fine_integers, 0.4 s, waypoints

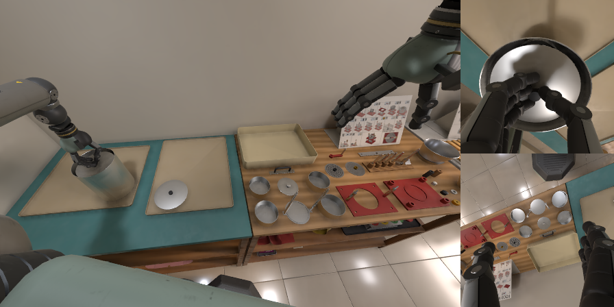R 472 -237 548, 0 0 -100, 0 100 0, 126, tips 0 -75 145, 23 74 147, 0 74 147, -23 74 147. L 472 680 212, -2 0 -100, 88 -48 -2, 9, tips 0 11 144, 23 -6 145, 0 -16 147, -23 -9 146. Base. Camera 132 16 754, 66 12 -74, 18 -98 0
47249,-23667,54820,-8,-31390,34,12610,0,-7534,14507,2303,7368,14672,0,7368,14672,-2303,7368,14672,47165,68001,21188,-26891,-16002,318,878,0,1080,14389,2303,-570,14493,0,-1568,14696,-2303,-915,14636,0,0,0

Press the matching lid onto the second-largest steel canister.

47188,-23648,54882,-8,-31388,27,12610,0,-7528,14510,2303,7360,14675,0,7360,14675,-2303,7360,14675,47199,67937,21481,-26919,-16025,290,0,0,899,14337,2303,-820,14593,0,-1155,14540,-2303,-756,14576,3,0,-1
